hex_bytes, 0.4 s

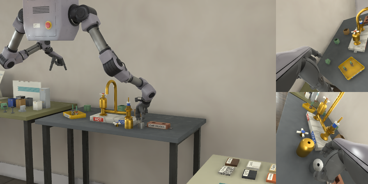R 17 502 2245, 0 100 0, -37 0 93, 54, tips 15 12 124, 24 81 125, 5 81 125, -11 40 66, -27 37 59. L -602 203 2636, 0 100 0, -86 0 -52, 71, tips 15 12 123, 26 -105 125, 5 -44 74, -11 -40 66, -27 -38 59. Base. Camera 561, 0 14 99, 100 0 0

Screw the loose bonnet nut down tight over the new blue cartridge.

7F27F48FB800800800704800800800800800800800800800800800800800800800800800800800800800418800800800800800800800800800800800800800800800800800800
